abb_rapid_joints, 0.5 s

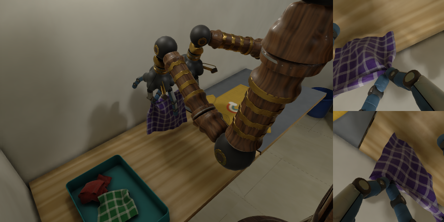R joints 31 39 -81 106 20 -96 -24, 672 -7 269, 40 0 -92, 13 99 6, 0, tips 0 -11 181, 116 0 177, 0 7 181, -116 0 177. L joints 2 9 -12 114 -2 -100 -63, 671 168 269, 40 0 -92, -28 95 -12, 0, tips 0 7 180, 116 0 177, 1 -11 180, -116 0 177. Torso joints 598. Base. Camera -43 625 778, 67 -48 -57, -63 -78 -8
T_ROB_R: MoveAbsJ [30.8,38.6,-80.7,106.2,19.7,-96.4,-24.2], vmax, fine, tool0;
T_ROB_R: g_MoveTo 0.0;
T_ROB_R: Set_thumb [0.0,-11.2,180.7];
T_ROB_R: Set_index [115.6,0.0,177.1];
T_ROB_R: Set_middle [0.1,7.0,181.0];
T_ROB_R: Set_ring [-116.0,0.0,176.8];
T_ROB_L: MoveAbsJ [1.8,9.1,-11.6,114.2,-2.3,-99.5,-62.9], vmax, fine, tool0;
T_ROB_L: g_MoveTo 0.0;
T_ROB_L: Set_thumb [0.0,6.9,180.2];
T_ROB_L: Set_index [115.8,0.0,177.3];
T_ROB_L: Set_middle [0.7,-11.4,179.7];
T_ROB_L: Set_ring [-115.5,0.0,177.0];
Set_torso [597.6];
Set_base [0.0,0.0,0.0];

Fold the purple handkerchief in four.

T_ROB_R: MoveAbsJ [32.2,34.7,-82.2,103.7,22.3,-97.3,-25.4], vmax, fine, tool0;
T_ROB_R: g_MoveTo 0.5;
T_ROB_R: Set_thumb [0.0,24.3,154.4];
T_ROB_R: Set_index [115.7,0.0,177.0];
T_ROB_R: Set_middle [0.0,-40.7,140.8];
T_ROB_R: Set_ring [-116.6,0.0,176.1];
T_ROB_L: MoveAbsJ [1.9,5.9,-11.4,110.6,-1.5,-100.6,-62.8], vmax, fine, tool0;
T_ROB_L: Set_thumb [0.0,-26.7,154.4];
T_ROB_L: Set_index [116.5,0.0,176.9];
T_ROB_L: Set_middle [0.5,35.5,140.1];
T_ROB_L: Set_ring [-115.2,0.0,177.2];
Set_base [0.1,-0.2,0.0];
